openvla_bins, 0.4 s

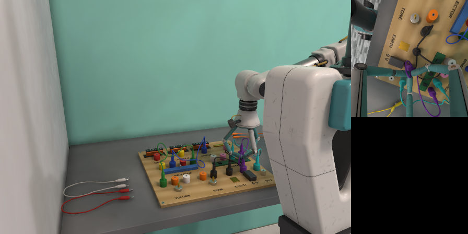R 241 166 997, 1 95 31, -17 -30 94, 3, tips 0 -6 166, 8 6 167, -5 4 166. Base. Camera 516, -1 -95 -31

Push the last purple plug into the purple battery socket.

131 134 129 128 128 128 47 128 128 128 128 128 128 128 128 128 128 128 128
